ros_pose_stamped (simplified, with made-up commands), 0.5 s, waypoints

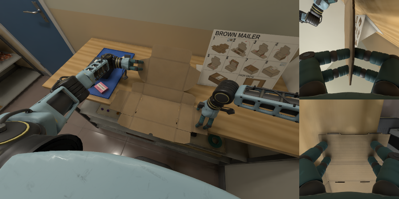R 425 -169 878, -1 0 -100, -100 -1 1, 83, tips 18 -50 131, 19 50 131, -19 50 131, -19 -49 131. L 591 184 990, 13 -99 -1, 76 11 -64, 0, tips 19 9 105, 19 -4 102, -19 -6 104, -19 8 105. Base. Head 17 57. Camera 121 20 1423, 51 15 -84, 29 -96 0
right_pose: {position: {x: 0.4246, y: -0.1687, z: 0.8781}, orientation: {x: 0.711, y: -0.704, z: -0.001, w: 0.003}}
right_gripper: {position: 0.0830}
right_thumb: {thumb_x: 0.0184, thumb_y: -0.0496, thumb_z: 0.1307}
right_index: {index_x: 0.0186, index_y: 0.0495, index_z: 0.1312}
right_middle: {middle_x: -0.0186, middle_y: 0.0496, middle_z: 0.1310}
right_ring: {ring_x: -0.0186, ring_y: -0.0495, ring_z: 0.1310}
left_pose: {position: {x: 0.5907, y: 0.1837, z: 0.9903}, orientation: {x: 0.260, y: 0.662, z: -0.615, w: 0.339}}
left_gripper: {position: 0.0000}
left_thumb: {thumb_x: 0.0186, thumb_y: 0.0095, thumb_z: 0.1054}
left_index: {index_x: 0.0186, index_y: -0.0043, index_z: 0.1023}
left_middle: {middle_x: -0.0186, middle_y: -0.0056, middle_z: 0.1035}
left_ring: {ring_x: -0.0186, ring_y: 0.0077, ring_z: 0.1047}
base: {forward: 0.0000, left: 0.0000, turn_left: 0.000}
head: {pan: 0.291, tilt: 1.000}

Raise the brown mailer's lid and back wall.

right_pose: {position: {x: 0.4240, y: -0.1686, z: 0.8659}, orientation: {x: 0.708, y: -0.706, z: 0.001, w: 0.001}}
right_gripper: {position: 0.0835}
right_thumb: {thumb_x: 0.0184, thumb_y: -0.0499, thumb_z: 0.1306}
right_index: {index_x: 0.0186, index_y: 0.0499, index_z: 0.1311}
right_middle: {middle_x: -0.0186, middle_y: 0.0501, middle_z: 0.1310}
right_ring: {ring_x: -0.0186, ring_y: -0.0499, ring_z: 0.1310}
left_pose: {position: {x: 0.5689, y: 0.1898, z: 1.0018}, orientation: {x: 0.320, y: 0.611, z: -0.620, w: 0.373}}
left_thumb: {thumb_x: 0.0186, thumb_y: 0.0065, thumb_z: 0.1041}
left_index: {index_x: 0.0186, index_y: 0.0037, index_z: 0.0933}
left_middle: {middle_x: -0.0186, middle_y: 0.0016, middle_z: 0.0969}
left_ring: {ring_x: -0.0186, ring_y: -0.0014, ring_z: 0.0977}
base: {forward: 0.0001, left: 0.0000, turn_left: 0.000}
head: {pan: 0.290, tilt: 1.000}
